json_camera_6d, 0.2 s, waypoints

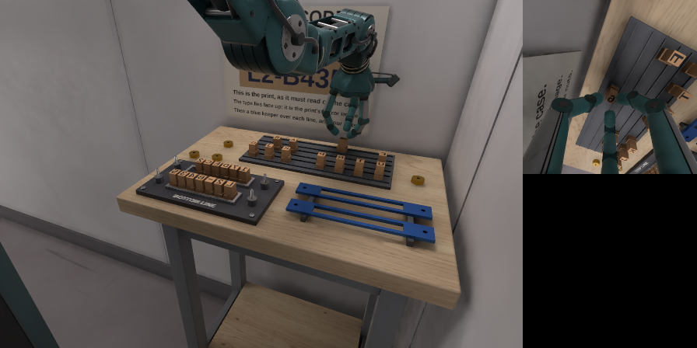R 203 -109 763, -1 83 55, -49 48 -73, 24, tips 0 -21 153, 18 10 153, -18 10 153. Base. Camera 354, -1 -87 -50
{"arm": {"position": [0.203, -0.109, 0.763], "rotation": [0.871, 0.278, -0.406, -0.492, 0.478, -0.728], "gripper": 0.024, "thumb": [0.000, -0.021, 0.153], "index": [0.018, 0.010, 0.153], "middle": [-0.018, 0.010, 0.153]}, "base": [0.000, 0.000, 0.000]}

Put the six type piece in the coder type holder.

{"arm": {"position": [0.203, -0.100, 0.768], "rotation": [0.867, 0.286, -0.409, -0.498, 0.481, -0.721], "gripper": 0.025, "thumb": [0.000, -0.021, 0.153], "index": [0.018, 0.010, 0.152], "middle": [-0.018, 0.010, 0.153]}, "base": [0.000, 0.000, 0.000]}
